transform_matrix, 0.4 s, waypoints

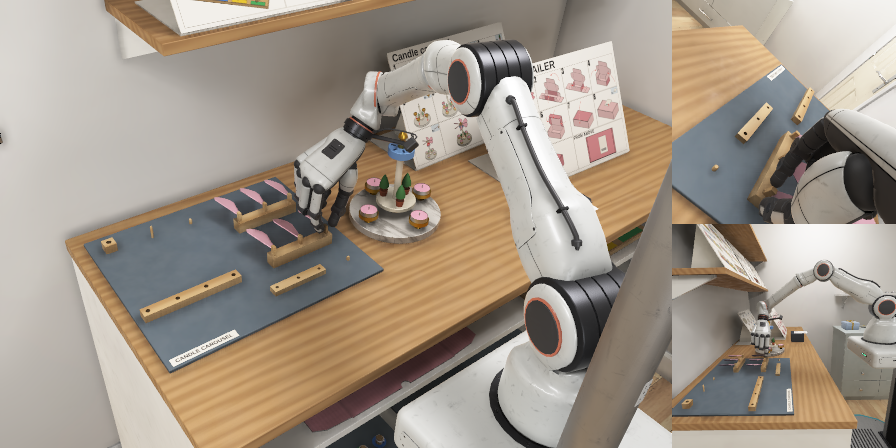R 686 -56 62, 8 5 -100, -7 100 4, 5, tips 29 47 178, 30 84 178, 9 62 106, -14 57 93, -31 55 85. Base. Camera -215 617 898, 63 -49 -60, -59 -80 4
matrix: -0.994 -0.073 0.081 0.686 -0.070 0.996 0.049 -0.056 -0.084 0.043 -0.996 0.062; gripper: 0.005; thumb: 0.029 0.047 0.178; index: 0.030 0.084 0.178; middle: 0.009 0.062 0.106; ring: -0.014 0.057 0.093; little: -0.031 0.055 0.085
base: 0.000 0.000 0.000

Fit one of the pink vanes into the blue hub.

gripper: 0.000; thumb: 0.029 0.058 0.175; index: 0.030 0.079 0.176; little: -0.030 0.055 0.085
